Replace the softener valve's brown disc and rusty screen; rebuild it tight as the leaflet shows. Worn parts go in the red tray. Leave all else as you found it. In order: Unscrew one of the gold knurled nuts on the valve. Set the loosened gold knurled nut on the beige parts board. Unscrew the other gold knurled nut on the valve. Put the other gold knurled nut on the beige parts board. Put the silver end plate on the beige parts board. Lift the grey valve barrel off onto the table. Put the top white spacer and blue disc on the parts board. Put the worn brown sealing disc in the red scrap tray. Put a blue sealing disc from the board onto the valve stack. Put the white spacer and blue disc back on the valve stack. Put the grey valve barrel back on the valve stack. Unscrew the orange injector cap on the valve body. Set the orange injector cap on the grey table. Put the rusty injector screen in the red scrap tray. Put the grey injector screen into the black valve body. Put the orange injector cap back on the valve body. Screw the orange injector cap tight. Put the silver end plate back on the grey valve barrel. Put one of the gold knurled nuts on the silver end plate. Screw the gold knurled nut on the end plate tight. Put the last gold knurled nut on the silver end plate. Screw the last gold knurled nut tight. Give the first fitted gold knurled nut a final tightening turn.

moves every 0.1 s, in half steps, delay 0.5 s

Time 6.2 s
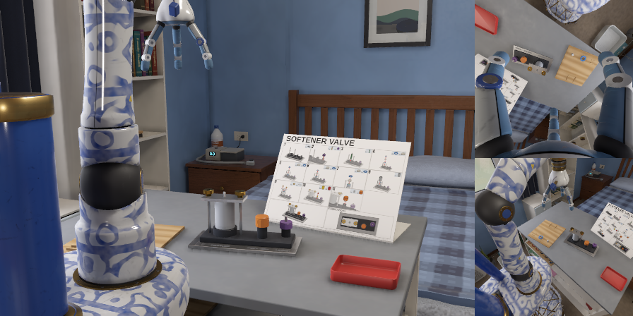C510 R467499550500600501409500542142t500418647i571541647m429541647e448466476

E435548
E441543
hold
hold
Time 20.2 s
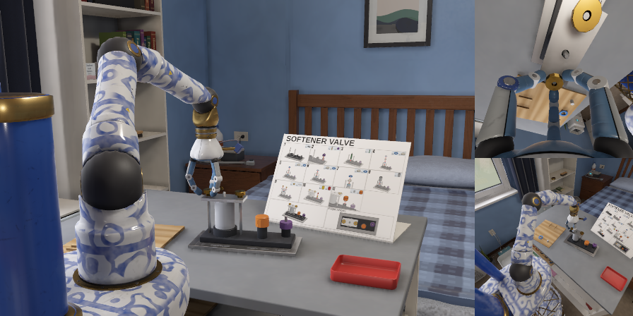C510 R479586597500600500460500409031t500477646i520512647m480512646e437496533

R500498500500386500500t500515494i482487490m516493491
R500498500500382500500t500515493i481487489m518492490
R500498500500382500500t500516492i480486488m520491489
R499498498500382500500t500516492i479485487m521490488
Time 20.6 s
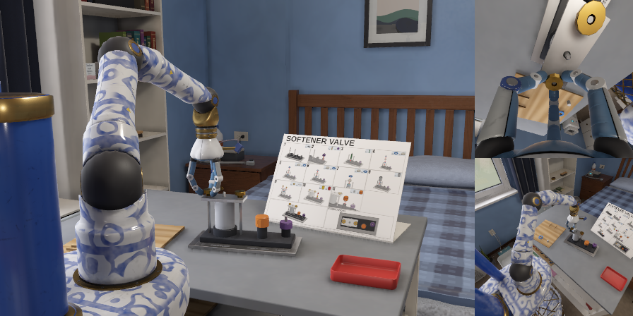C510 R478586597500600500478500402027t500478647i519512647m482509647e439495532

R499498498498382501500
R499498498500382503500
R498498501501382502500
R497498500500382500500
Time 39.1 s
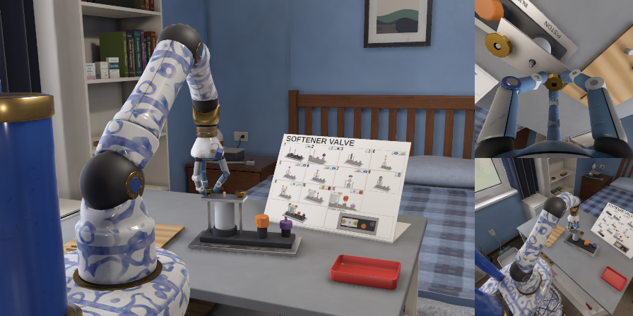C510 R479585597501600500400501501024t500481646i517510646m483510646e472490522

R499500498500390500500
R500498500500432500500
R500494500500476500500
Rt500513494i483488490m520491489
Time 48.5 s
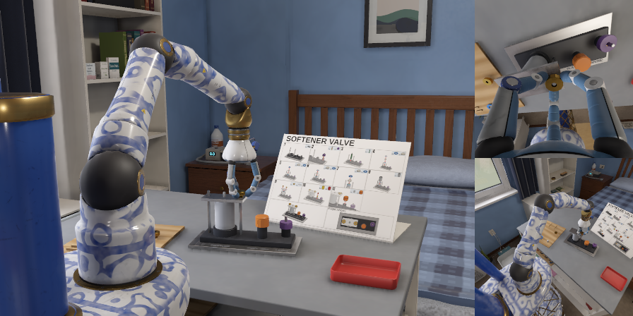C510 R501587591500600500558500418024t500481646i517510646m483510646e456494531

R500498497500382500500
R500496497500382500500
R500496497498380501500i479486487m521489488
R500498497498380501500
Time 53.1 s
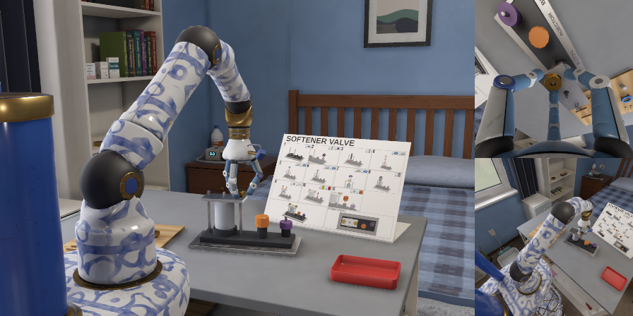C510 R501586591500600501400500495039t500472646i524513647m476514646e481492518

R500500500498618501500
R500500500498618501500
R500500500500618500500
R500500500500618500500
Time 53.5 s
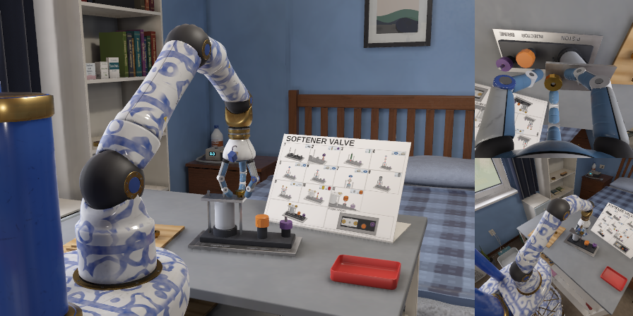C510 R501586591500600501442499581040t500472646i524514647m476514646e474491521

R502498499500618500500
R500500500498618501500
R499500498498618501500
R500500500499618498500
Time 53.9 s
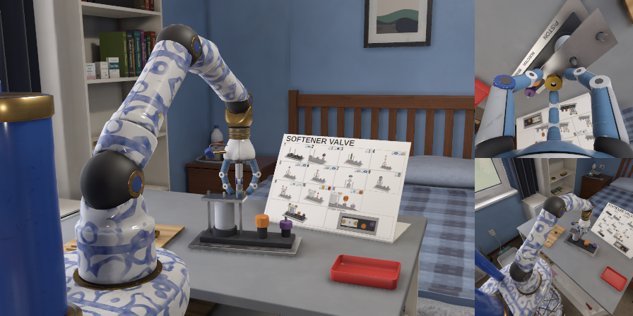C510 R501586591499600501526499597040t500472646i524514647m476514646e469491524

R500500500499618498500
R500500500500618500500
R502500499500618500500
R499500498500618500500
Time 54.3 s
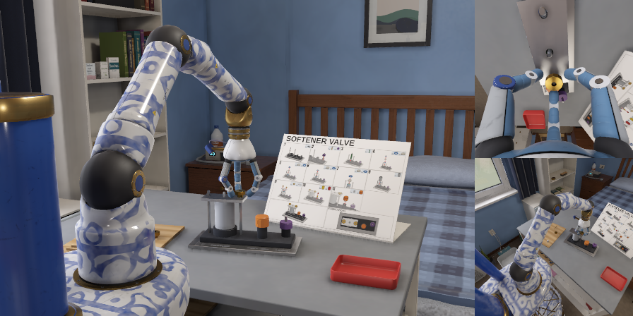C510 R501586591499600501586500551040t500472646i524514647m476514646e465491526

R500500500500618500500
R500500500500618500500
R500498500499618498500
R499500498499618498500
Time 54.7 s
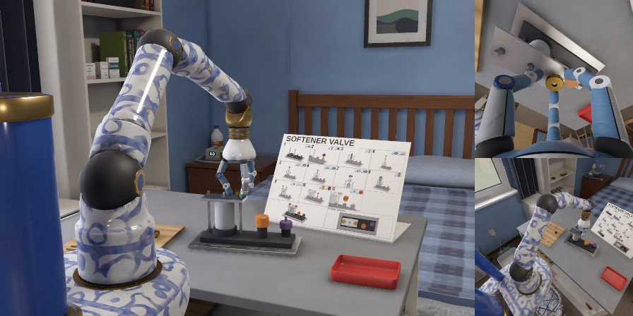C510 R501586591499600501590501456040t500472646i524514647m476514646e458493530

R500500500500618500500
R500500500500610500500
R500500500500570500500
hold
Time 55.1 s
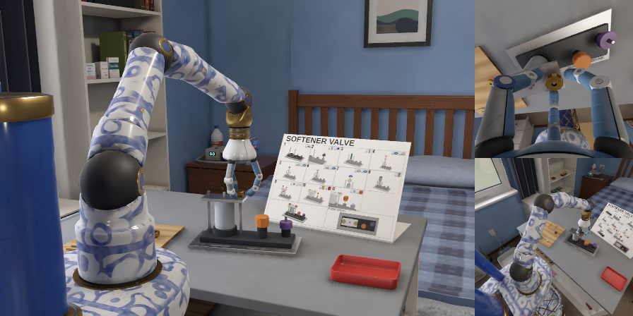C510 R501586591499600501523501403040t500472646i524514647m476514646e453495532

hold
hold
Rt500502500i497498500m502499500
R501500502498498501500t500505500i495497500m504498500
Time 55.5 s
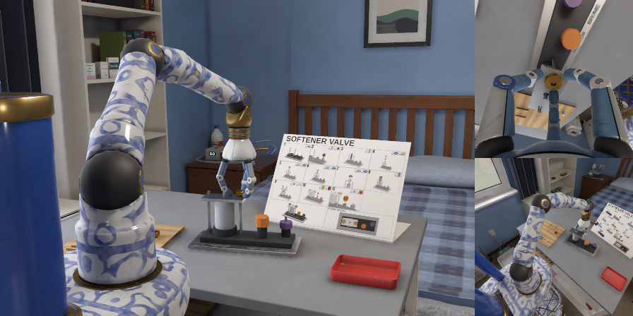C510 R501586591500600501445501416040t500472646i524514647m476514646e448498535

R501500502498496501500
Rt500505500i495497499m504498500
R500498500500498500500t500505500i495497499m504498500
R500498500500496500500i499500499m504498500
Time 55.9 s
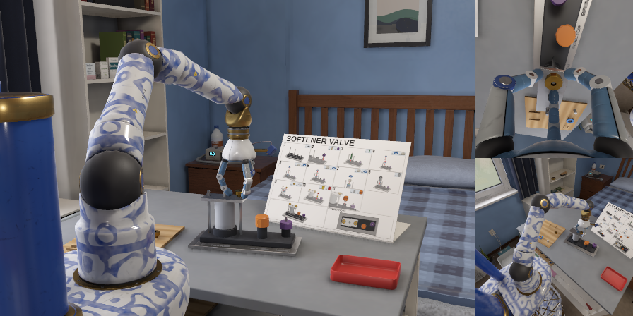C510 R501586591500600501442501419040t500472646i524514647m476514646e448498535

R500500500500492500500t500499500m504498500
R500500500502484499500t500503499i495497498m503498499
R500500500502446499500t500510496i486492494m510494495
R500498500500406500500t500511496m512493494
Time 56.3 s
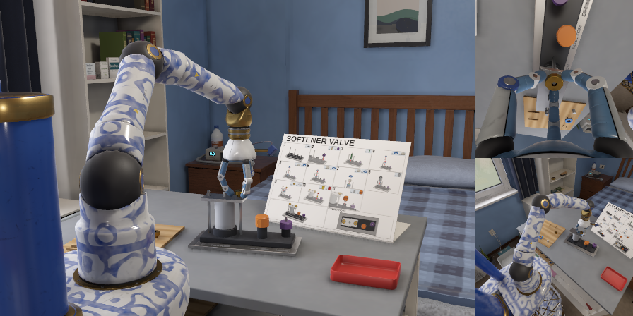C510 R501586591499600500444500417029t500478647i520511647m481511646e449498535

R500498500500386500500t500511495i485490493m514493493
R499498498500382500500t500512494i484488491m516492491
R499498498500382500500t500513494i483487490m519491490
R500498500500382500500t500515492i481486488m520491488
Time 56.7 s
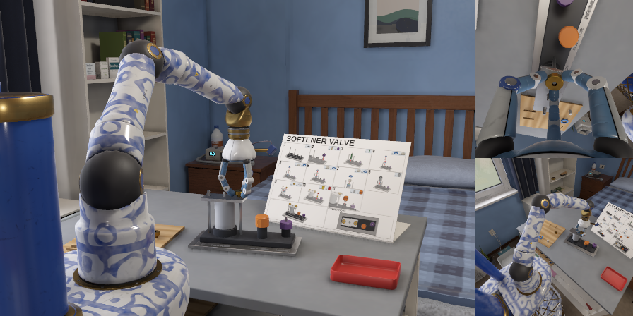C510 R501586591500600501461501408026t500480646i518512646m482510646e450497534

R497498500501382502500t500516492i480485487m521490488e519490488
R497498500501382502500
R499498498500382500500m521490488
R499496498500382500500
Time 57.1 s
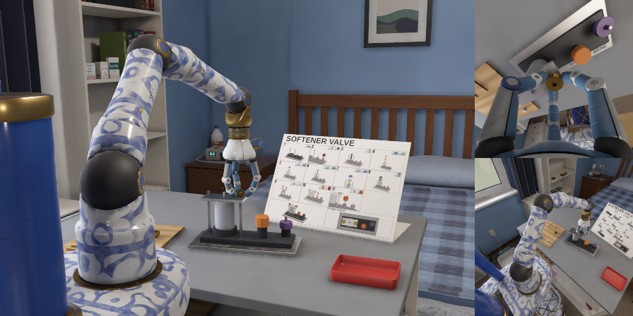C510 R501586591500600500544500410024t500481646i517512646m482509646e455494531

R499496498500382500500
R499498498501382502500
R499498498500382503500
R499496498498382501500
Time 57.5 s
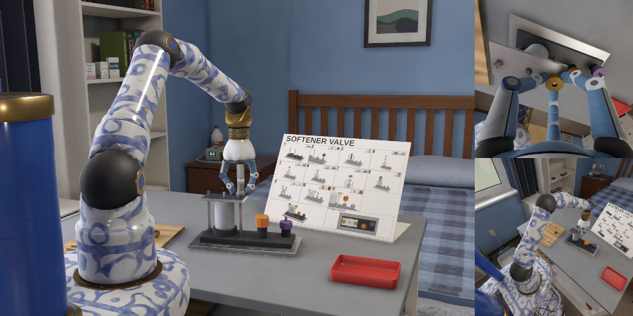C510 R501586591500600500597500477024t500481646i517512646m483509646e459492529

R499496498500382500500
R499498498500382500500i480484487m522491488
R499498498500382500500
R499496498500382500500
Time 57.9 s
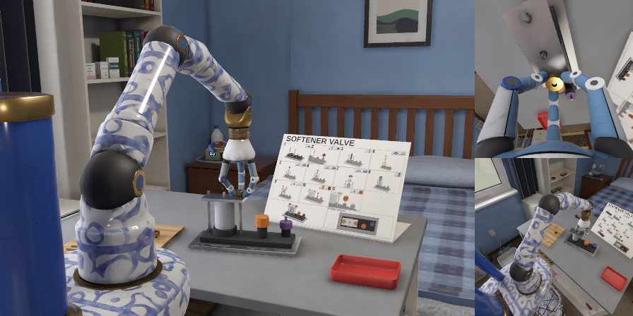C510 R501586591500600501586500551024t500481646i517512646m483509646e464491526

R499496498498382501500
R499498498498382501500
R499498498501382502500
R499496498501382502500
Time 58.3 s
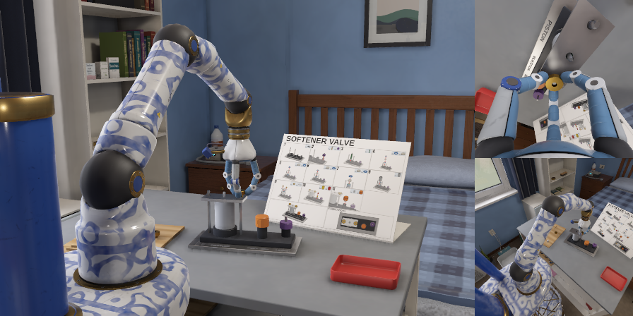C510 R501586591500600500516499599023t500481646i517512646m483509646e469491524

R499496498500382500500
R500498500500382500500
R500498500500384500500
R500496500500382500500
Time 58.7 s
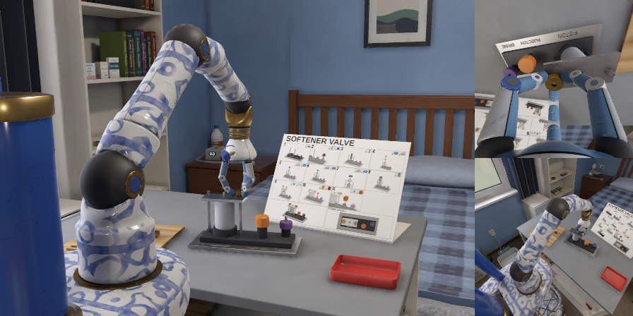C510 R501586591500600500434500575023t500481646i517511646m483509646e475491521

R499496498500382500500
R500498500500382500500
R500498500500382500500
R500496500501390502500
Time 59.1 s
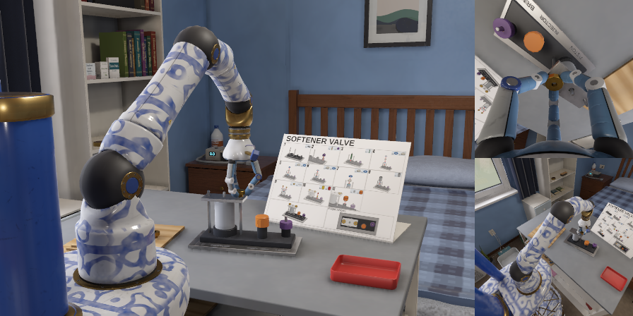C510 R501586591500600500401500486023t500481646i517511646m483509646e482493518

R500496500501432502500
R500496500502474499500
R500496500502496499500
hold
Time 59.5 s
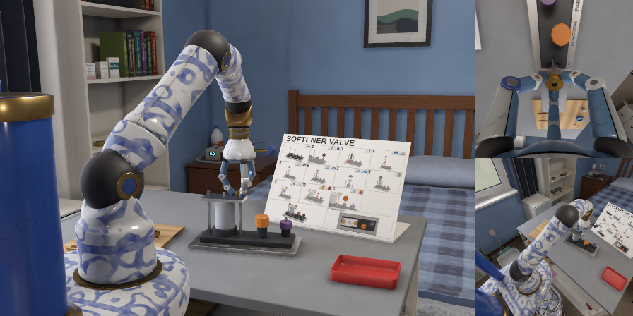C510 R501586591500600500439500421023t500481646i517511646m483510646e486494517

Rt500512495i484488491m516494492
R500496500500502500500t500504499i494496498m506498498
R500498497500504500500t500499500i501500500m499500500
R500498497500508500500t500499500i501500500m499500500
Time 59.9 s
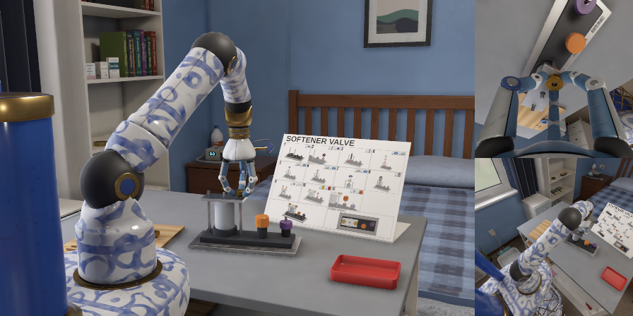C510 R501586591501600500477500403023t500481646i517511646m483510646e490496515

R499498498500516500500t500498499i501501499m499501499
R500500500500554500500i502501499m499501499
R500500500498594501500t500495499i504503499m495503499
R500500500498614501500t500494500i505502500m494503500
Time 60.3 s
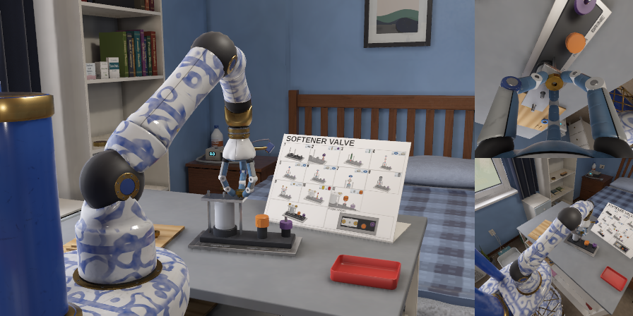C510 R501586591500600500475500403026t500480647i518512647m482510646e490495515

R499500498500620500500t500495501m495503501
R499498498500618500500m498501501
R500498500500618500500
R500500500500618500500
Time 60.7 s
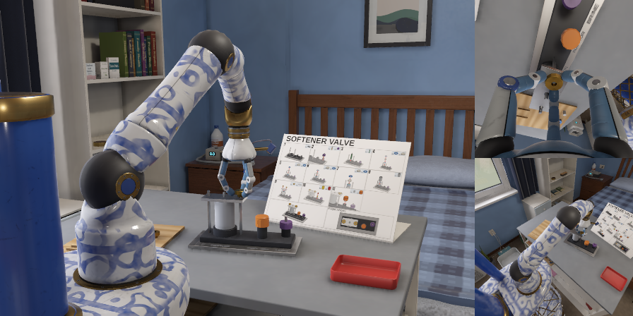C510 R501586591500600500449501414030t500478646i520512646m481511646e488494516

R500500500498618501500
R500500500498618501500
R500500500499618498500
R500498500499618498500
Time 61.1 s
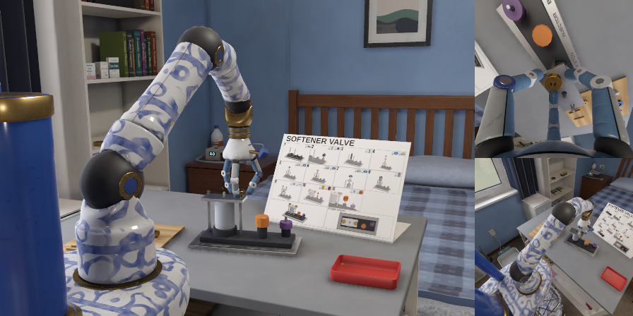C510 R501586591500600501400500496040t500472647i524514646m476514646e481492518

R500498500500618500500
R500500500500618500500
R500500500500618500500
R500500500500618500500
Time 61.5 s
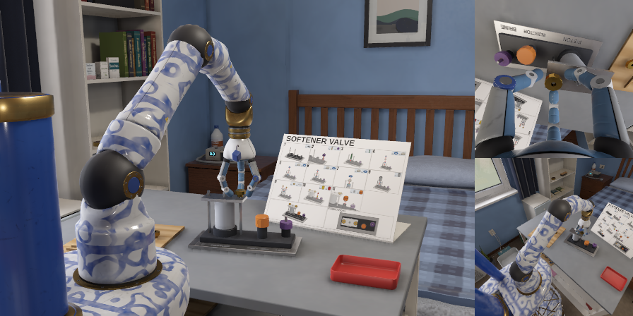C510 R501586591500600500433500574040t500472647i524514646m476514646e476491521

R500500500500618500500
R499500498500618500500
R499498498500618500500
R500498500500618500500
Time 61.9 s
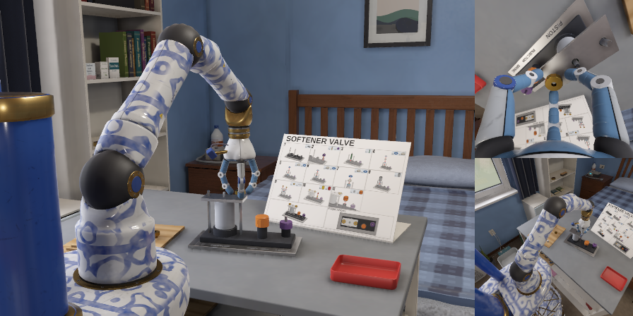C510 R501586591500600501515499599040t500472647i524514646m476514646e470491523

R500500500500616500500
R500500500500616500500
R500500500500618500500
R500500500500618500500
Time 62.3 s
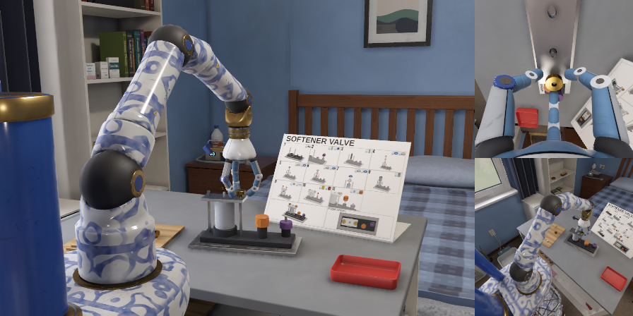C510 R501586591500600501586500551040t500472647i524514646m476514646e465491526

R500500500500618500500
R499500498500618500500
R500500500499618498500
R500500500499618498500
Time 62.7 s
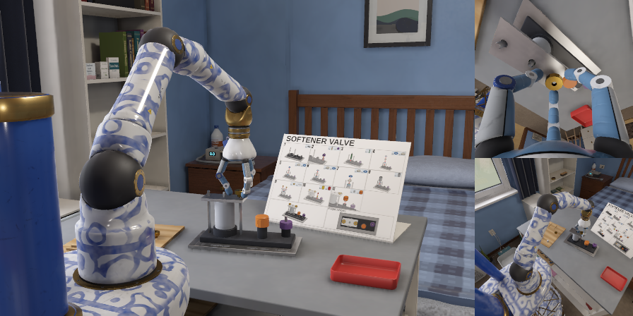C510 R501586591500600501594501467040t500472647i524514646m476514646e460492528

R500500500500618500500
R500500500500618500500
R500500500500610500500
R499500498500570500500
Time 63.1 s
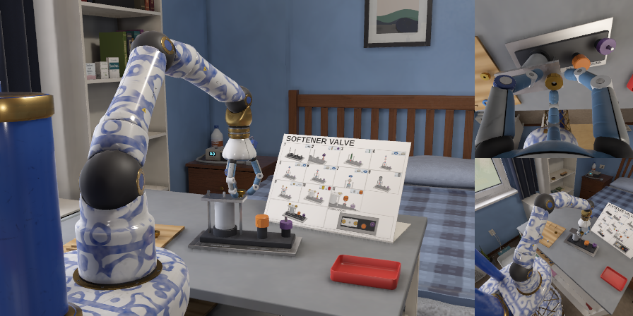C510 R501586591500600501544501410040t500472647i524514646m476514646e456493530

hold
R500500500
hold
Rt500503500i498499500m502499500
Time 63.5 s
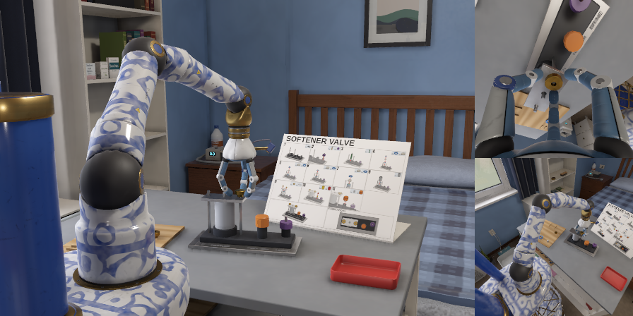C510 R501586591500600501460500408040t500472647i524514646m476514646e451496534

R503498500t500505500i496498500m504498500
R501498502500498500500t500505500m504498500
R501500502t500505500i496498500m504498500
R500500500498496501500t500505500i496498500m504498500
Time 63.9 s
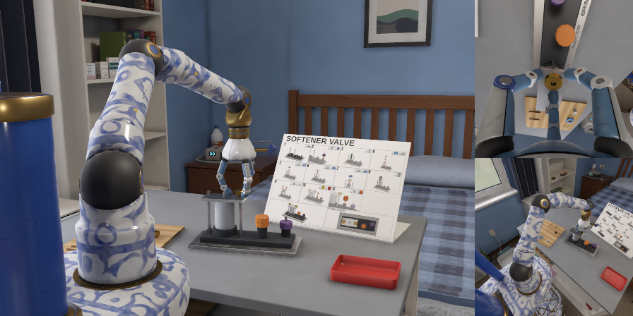C510 R501586591500600501442500419040t500472647i524514646m476514646e449497535

Rt500505500i496498500m504498500
R500500500500496500500t500503500i496498500m504498500
R500500500500494500500t500504498i497498498m504498498
R500500500500484500500t500510495i489493494m512493494
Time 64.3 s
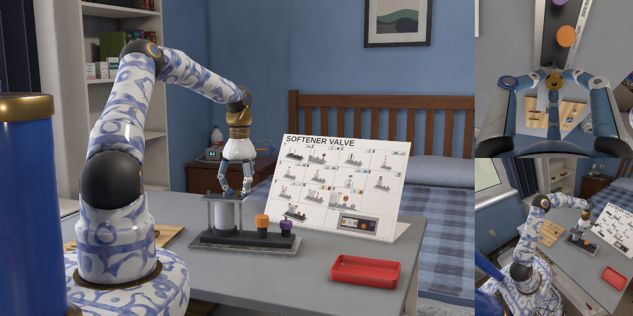C510 R501586591500600501443500418032t500477647i521512646m479512647e449498535

R500500500500446500500t500516492i481488489m519489489
R497500500500406500500t500517491i479487488m521488487e511490491
R497498500500386500500
R497498500501382502500i481488489m520489488
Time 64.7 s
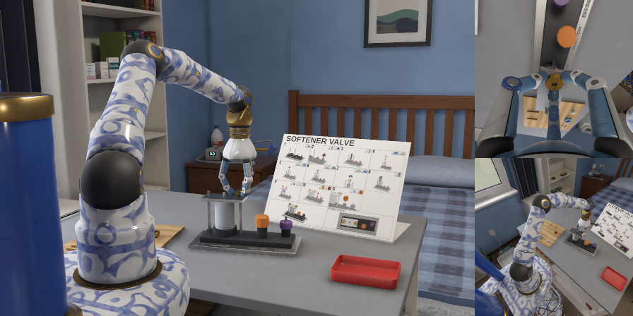C510 R501586591499600500446500416026t500480647i519511647m482511647e449498535

R499498498501380502500t500516492i480488488
R500498500501382502500
R499498498500382500500
R499498498500382500500
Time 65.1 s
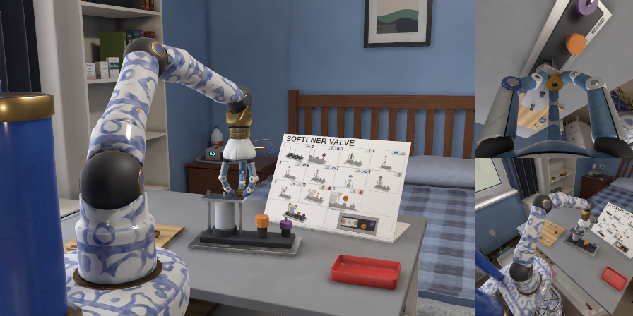C510 R501586591500600500501500400023t500481646i518511646m483510646e452496533

R499498498501382502500
R499498498501382502500
R500498500501382502500
R500498500500382500500
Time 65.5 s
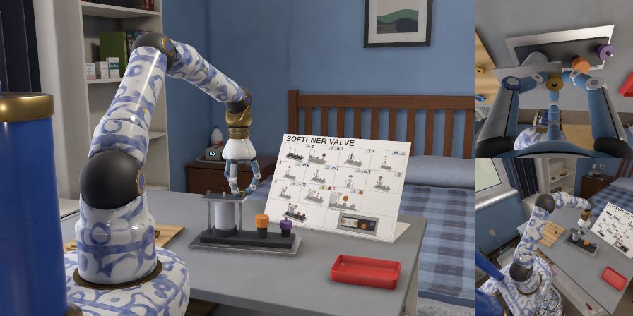C510 R501586591500600500578500438023t500481646i517511646m483510646e457493530

R500498500500382500500
R500498500500382500500
R500498500498382501500i481487489m521489488
R500498500498382501500
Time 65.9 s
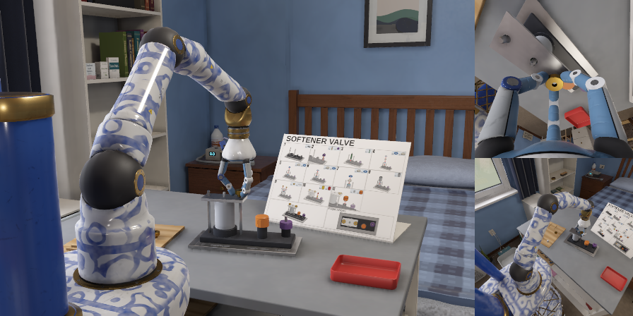C510 R501586591500600500598500520023t500482646i517511646m483510646e463491527

R500498500501382502500
R500498500501382502500
R500498500500382500500
R500498500500382500500
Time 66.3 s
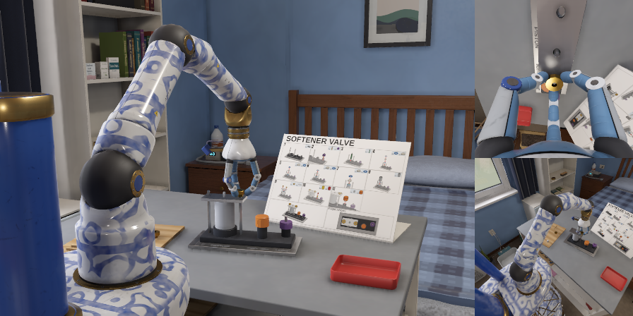C510 R501586591500600500547500588023t500481646i517511646m482510646e468491524

R500498500500382500500
R500498500500382500500
R500498500500382500500
R500498500500382500500
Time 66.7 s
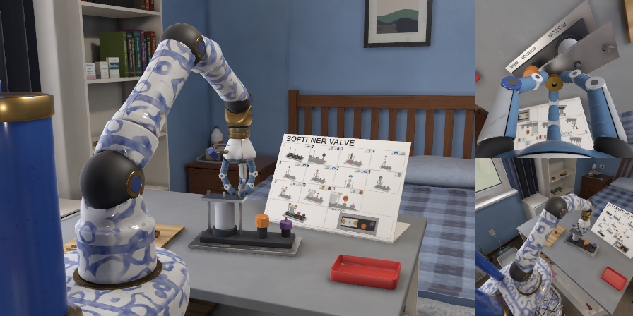C510 R501586591500600500462500592023t500481646i517510646m483510646e474491521

R500498500500382500500
R498498501500382500500
R498498501500382500500
R500498500500382500500e520508493
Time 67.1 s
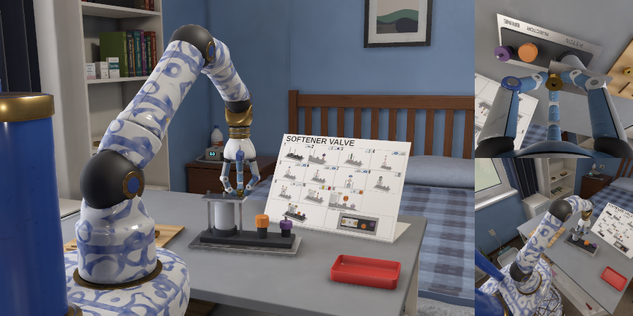C510 R502586591500600500408500540023t500481646i517510646m483510646e478491520

R500496500500382500500
R500496500501390502500
R500498500501430502500
R500498500500474500500
